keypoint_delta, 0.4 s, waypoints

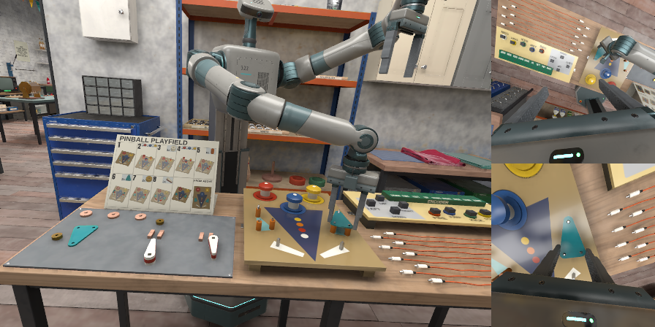R 326 372 661, 0 100 0, 88 0 -48, 62. L 483 -81 840, 0 100 0, -87 0 -49, 128. Base. Camera 452, 2 30 95, 100 -7 0

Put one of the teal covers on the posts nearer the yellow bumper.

R500500500488500508513500491 L500500500500500499500500499 B500500500
